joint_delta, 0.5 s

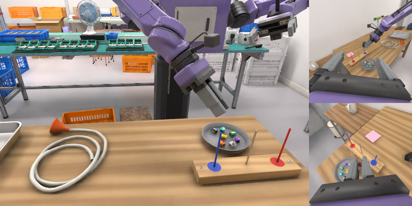R joints 131 33 30 92 -15 -20 145, 660 -162 930, 54 49 -69, 67 -74 0, 15. L joints 142 69 41 139 10 17 66, 485 86 1058, 67 -71 -21, -73 -59 -34, 94. Torso joints 664. Camera 1026 -416 1162, -86 22 -47, 25 97 1

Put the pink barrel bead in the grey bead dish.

R441537506605456580391493 L501501499500500500499500
